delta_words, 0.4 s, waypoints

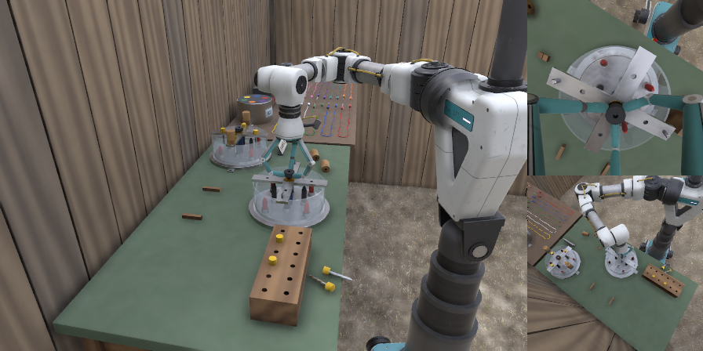R 63 534 1006, 0 100 -1, -25 -1 -97, 26, tips 0 -18 166, 17 10 166, -17 10 166. Base. Camera 625, -1 45 89, 100 2 0

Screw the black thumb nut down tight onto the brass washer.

R left 1 cw 6 open 5t500498500i503502500m498502500 B500500500
